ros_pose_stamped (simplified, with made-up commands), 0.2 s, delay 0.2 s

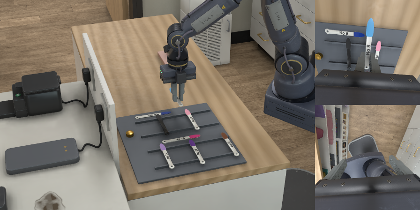R 251 -169 281, 0 0 -100, -31 -95 0, 110. L 304 506 90, 0 0 -100, -54 -84 0, 11. Base. Camera -666 1672 1000, 57 -63 -53, -75 -66 -2
right_pose: {position: {x: 0.2510, y: -0.1690, z: 0.2811}, orientation: {x: -0.988, y: 0.155, z: 0.002, w: 0.001}}
right_gripper: {position: 0.1100}
left_pose: {position: {x: 0.3040, y: 0.5060, z: 0.0901}, orientation: {x: -0.959, y: 0.284, z: 0.000, w: 0.002}}
left_gripper: {position: 0.0112}
base: {forward: 0.0000, left: 0.0000, turn_left: 0.000}

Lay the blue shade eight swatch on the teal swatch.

right_pose: {position: {x: 0.2511, y: -0.1691, z: 0.2810}, orientation: {x: -0.988, y: 0.155, z: 0.002, w: 0.001}}
left_pose: {position: {x: 0.3757, y: 0.4245, z: 0.1026}, orientation: {x: -0.959, y: 0.284, z: -0.001, w: 0.000}}
left_gripper: {position: 0.0084}
